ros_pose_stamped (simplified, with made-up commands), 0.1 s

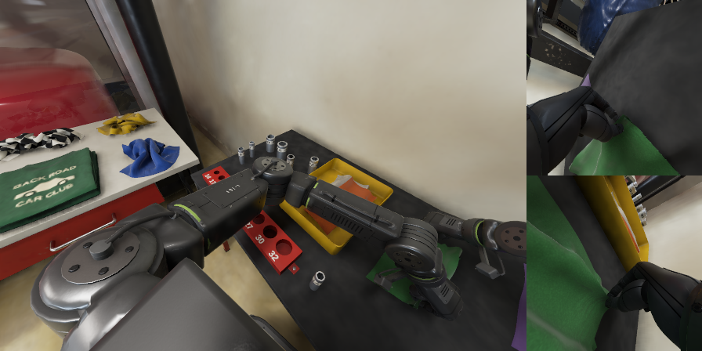R 615 -190 30, 33 -9 -94, 26 96 0, 0, tips 11 33 105, 14 44 106, 6 38 53, -8 36 47, -18 35 43. L 402 -184 39, 25 -7 -97, 26 97 0, 0, tips 12 -31 104, 14 -44 104, 6 -38 53, -9 -36 47, -18 -35 42. Base. Head 36 44. Camera 121 47 520, 58 43 -69, 59 -81 0
right_pose: {position: {x: 0.6153, y: -0.1896, z: 0.0297}, orientation: {x: 0.131, y: 0.976, z: -0.024, w: 0.172}}
right_gripper: {position: 0.0000}
right_thumb: {thumb_x: 0.0108, thumb_y: 0.0329, thumb_z: 0.1053}
right_index: {index_x: 0.0142, index_y: 0.0435, index_z: 0.1056}
right_middle: {middle_x: 0.0056, middle_y: 0.0380, middle_z: 0.0528}
right_ring: {ring_x: -0.0082, ring_y: 0.0355, ring_z: 0.0470}
right_little: {little_x: -0.0183, little_y: 0.0354, little_z: 0.0430}
left_pose: {position: {x: 0.4016, y: -0.1844, z: 0.0389}, orientation: {x: 0.129, y: 0.983, z: -0.017, w: 0.131}}
left_gripper: {position: 0.0000}
left_thumb: {thumb_x: 0.0116, thumb_y: -0.0315, thumb_z: 0.1036}
left_index: {index_x: 0.0141, index_y: -0.0444, index_z: 0.1042}
left_middle: {middle_x: 0.0059, middle_y: -0.0380, middle_z: 0.0529}
left_ring: {ring_x: -0.0089, ring_y: -0.0360, ring_z: 0.0468}
left_little: {little_x: -0.0183, little_y: -0.0351, little_z: 0.0425}
base: {forward: 0.0000, left: 0.0000, turn_left: 0.000}
head: {pan: 0.631, tilt: 0.762}

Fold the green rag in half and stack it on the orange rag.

right_pose: {position: {x: 0.6107, y: -0.2033, z: 0.0667}, orientation: {x: 0.130, y: 0.976, z: -0.025, w: 0.171}}
right_thumb: {thumb_x: 0.0139, thumb_y: 0.0524, thumb_z: 0.0978}
right_index: {index_x: 0.0168, index_y: 0.0257, index_z: 0.0981}
right_middle: {middle_x: 0.0056, middle_y: 0.0381, middle_z: 0.0527}
right_ring: {ring_x: -0.0082, ring_y: 0.0356, ring_z: 0.0468}
right_little: {little_x: -0.0181, little_y: 0.0355, little_z: 0.0431}
left_pose: {position: {x: 0.3998, y: -0.1935, z: 0.0602}, orientation: {x: 0.129, y: 0.983, z: -0.018, w: 0.131}}
left_gripper: {position: 0.0003}
left_thumb: {thumb_x: 0.0137, thumb_y: -0.0431, thumb_z: 0.0995}
left_index: {index_x: 0.0160, index_y: -0.0329, index_z: 0.0993}
left_middle: {middle_x: 0.0058, middle_y: -0.0375, middle_z: 0.0533}
left_ring: {ring_x: -0.0091, ring_y: -0.0363, ring_z: 0.0466}
left_little: {little_x: -0.0179, little_y: -0.0350, little_z: 0.0424}
base: {forward: 0.0000, left: -0.0001, turn_left: 0.000}
